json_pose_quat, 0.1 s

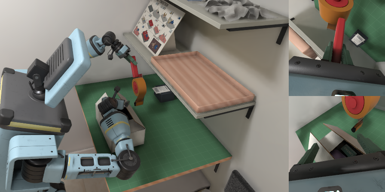R 490 160 1038, 49 73 -47, 83 -56 1, 110. L 644 324 1171, 63 -42 -65, -2 83 -55, 22. Base. Camera 146 -892 1861, 35 74 -58, 92 -39 7
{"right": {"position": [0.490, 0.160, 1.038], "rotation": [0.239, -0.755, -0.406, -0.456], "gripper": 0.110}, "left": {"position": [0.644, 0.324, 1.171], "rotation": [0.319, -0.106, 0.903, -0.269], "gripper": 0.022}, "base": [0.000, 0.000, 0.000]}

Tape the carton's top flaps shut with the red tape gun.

{"right": {"position": [0.490, 0.158, 1.002], "rotation": [0.235, -0.756, -0.409, -0.453]}, "left": {"position": [0.640, 0.280, 1.177], "rotation": [0.319, -0.107, 0.901, -0.275], "gripper": 0.000}}
